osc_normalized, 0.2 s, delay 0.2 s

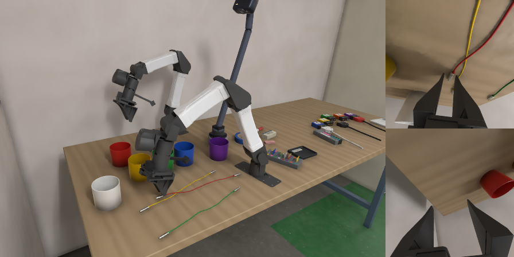R 339 -303 123, 47 8 -88, 19 96 19, 75. L 454 184 22, 34 2 -94, 1 100 2, 25. Camera 843 819 583, -59 -71 -39, -78 63 2

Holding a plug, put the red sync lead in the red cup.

[0.000, 0.000, 0.000, 0.000, 0.000, 0.000, -1.00, 0.003, -0.001, -0.003, 0.000, -0.002, -0.005, 0.35]
